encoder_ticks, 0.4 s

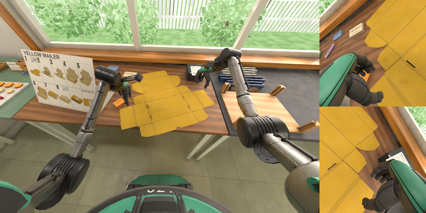R joints 53 17 -9 63 32 -83 -26, 645 -263 866, -13 -7 -99, 88 45 -15, 54, tips 15 13 124, 21 81 125, 4 83 125, -12 82 122, -28 84 109. L joints 28 14 -17 109 9 -98 26, 516 167 869, -15 -2 -99, -98 -11 15, 54, tips 15 -13 124, 21 -81 125, 4 -83 125, -12 -82 122, -27 -84 109. Torso joints 254. Base. Head 0 45. Camera 129 -1 1300, 62 0 -79, -1 -100 0
2646,2242,1942,2770,2410,1109,1756,54,15,13,124,21,81,125,4,83,125,-12,82,122,-28,84,109,2365,2209,1854,3284,2146,928,2342,54,15,-13,124,21,-81,125,4,-83,125,-12,-82,122,-27,-84,109,254,0,0,2048,2044,2565

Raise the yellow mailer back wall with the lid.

2630,2226,1936,2687,2407,1200,1721,52,15,13,124,21,80,125,4,81,125,-12,81,122,-28,83,109,2318,2210,1842,3228,2127,1029,2347,52,15,-13,124,21,-80,125,4,-81,125,-12,-81,122,-28,-83,109,254,0,0,2048,2044,2565
